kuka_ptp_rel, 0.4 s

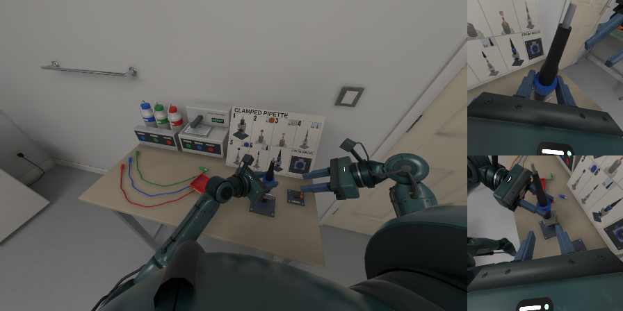R joints -16 31 37 131 -97 93 -41, 340 -307 218, 48 59 -65, 78 -63 0, 42. L joints 22 -6 -48 91 40 -48 152, 414 -229 168, 26 -88 -39, -96 -28 -1, 40. Torso joints 484. Base. Camera 110 -21 598, 71 -18 -68, -25 -97 0

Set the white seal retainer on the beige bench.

L: PTP_REL {A1 2.40, A2 -0.37, A3 0.85, A4 4.30, A5 -1.26, A6 -5.11, A7 4.52}
L: GRIP(1.2)
